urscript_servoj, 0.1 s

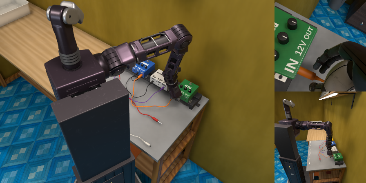R joints 27 101 -105 103 -123 26 23, 95 -540 83, 44 -10 -89, -89 -18 -42, 23, tips 11 23 104, 21 57 105, 6 59 105, -8 34 49, -18 34 44. Torso joints 801. Base. Camera -618 123 1136, 59 -34 -73, -50 -87 0
servoj([0.4628, 1.7687, -1.8294, 1.7956, -2.1449, 0.4536, 0.4055])
rq_move(184)
set_thumb([0.011, 0.023, 0.104])
set_index([0.021, 0.057, 0.105])
set_middle([0.006, 0.059, 0.105])
set_ring([-0.008, 0.034, 0.049])
set_little([-0.018, 0.034, 0.044])
set_torso([0.801])
set_base([0.000, 0.000, 0.0000])

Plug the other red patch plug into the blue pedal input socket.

servoj([0.5482, 1.7701, -1.8404, 2.0092, -2.3128, 0.7831, 0.9134])
rq_move(187)
set_thumb([0.012, 0.022, 0.104])
set_index([0.020, 0.057, 0.105])
set_middle([0.006, 0.056, 0.105])
set_ring([-0.008, 0.033, 0.051])
set_little([-0.017, 0.033, 0.049])
set_base([0.000, 0.000, -0.0001])
